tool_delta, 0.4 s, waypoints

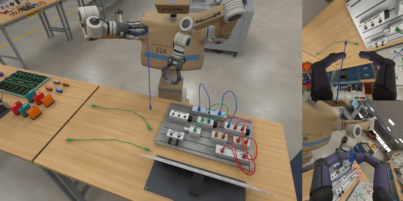R -28 342 843, 95 20 24, 31 -63 -71, 6, tips 0 -13 129, 0 10 130. L 74 633 833, -28 93 -23, 69 3 -72, 30, tips 0 23 130, 0 -23 131. Base. Camera 871, -3 68 73, 100 4 0

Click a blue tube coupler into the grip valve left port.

R500500500500500500494t500514490i500477482 L503478571515488543501i500500500 B500500500
